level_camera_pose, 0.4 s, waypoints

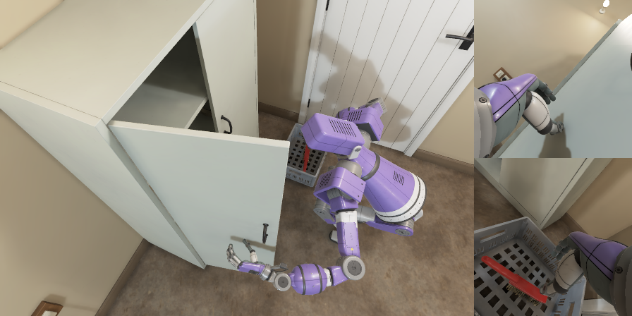R 393 1724 1220, 1 100 4, -98 0 21, 66, tips 15 6 124, 21 87 125, 4 87 125, -12 88 122. L -83 1212 349, -44 -3 90, 84 34 42, 49, tips 15 -16 124, 21 -79 125, 4 -80 125, -12 -80 122. Camera 1992, -6 84 54, 100 7 0
R598931555501600504402500521066t500500500i500500500m500500500r500500500 L479803337456497590584534542049t500500500i500500500m500500500r500500500

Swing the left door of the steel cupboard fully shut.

R598931555501600504402500521067m500499500 L482803360446497584579534551051t501503501
